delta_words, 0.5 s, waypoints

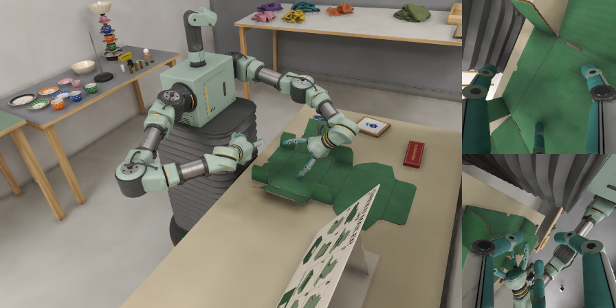R 12 718 1068, 36 37 86, 23 -92 30, 59, tips 0 -38 147, 32 18 146, -32 19 146. L 203 833 1116, -59 72 38, 77 35 54, 142, tips 0 82 147, 71 -41 147, -71 -41 146. Base. Camera 878, -5 58 82, 100 8 0

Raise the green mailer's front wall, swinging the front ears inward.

R left 13 down 26 away 41 tipaway 14 ccw 1 tipright 6 open 1t500500500i500500500m500500500 L left 1 down 9 away 1 tipleft 1t500497501i499500500m486506495 B500500500
